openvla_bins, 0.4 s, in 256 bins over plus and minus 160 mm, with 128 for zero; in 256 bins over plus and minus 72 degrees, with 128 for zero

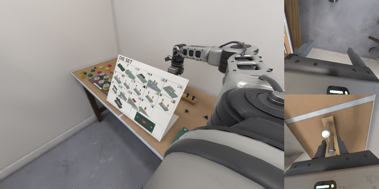R 208 -83 716, 1 77 64, 69 -47 55, 35. L -424 51 129, 0 76 65, -70 46 -55, 110. Base. Head -46 40. Camera 1266, 0 -76 -64

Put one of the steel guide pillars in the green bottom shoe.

127 131 130 128 128 128 1 128 128 128 128 128 128 255 128 128 128 128 128
